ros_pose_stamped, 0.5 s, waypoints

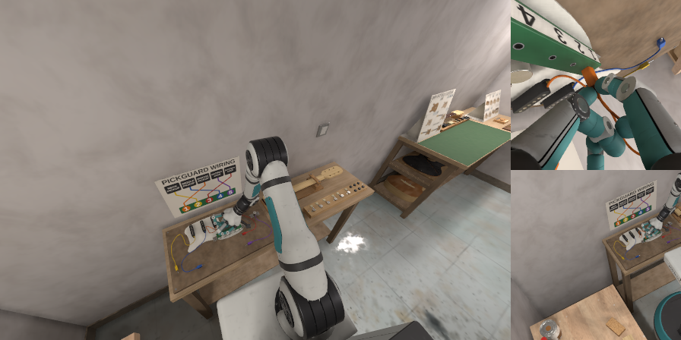R 506 155 913, -6 72 -69, -5 69 72, 38, tips 0 28 100, 10 -1 147, 16 21 108, -16 22 108, -7 -1 147. Base. Camera 19 155 1742, 69 -28 -67, -38 -93 0
pose: {position: {x: 0.5058, y: 0.1545, z: 0.9132}, orientation: {x: 0.036, y: -0.920, z: -0.391, w: 0.017}}
gripper: {position: 0.0382}
thumb: {thumb_x: 0.0000, thumb_y: 0.0278, thumb_z: 0.1001}
index: {index_x: 0.0099, index_y: -0.0011, index_z: 0.1474}
middle: {middle_x: 0.0157, middle_y: 0.0215, middle_z: 0.1079}
ring: {ring_x: -0.0160, ring_y: 0.0215, ring_z: 0.1078}
little: {little_x: -0.0071, little_y: -0.0011, little_z: 0.1472}
base: {forward: 0.0000, left: 0.0000, turn_left: 0.000}

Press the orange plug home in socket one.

pose: {position: {x: 0.5045, y: 0.1572, z: 0.9142}, orientation: {x: 0.037, y: -0.920, z: -0.389, w: 0.017}}
gripper: {position: 0.0380}
thumb: {thumb_x: 0.0000, thumb_y: 0.0278, thumb_z: 0.0994}
index: {index_x: 0.0145, index_y: -0.0066, index_z: 0.1488}
middle: {middle_x: 0.0157, middle_y: 0.0215, middle_z: 0.1081}
ring: {ring_x: -0.0160, ring_y: 0.0216, ring_z: 0.1079}
little: {little_x: -0.0130, little_y: -0.0068, little_z: 0.1485}
base: {forward: 0.0001, left: 0.0000, turn_left: 0.000}
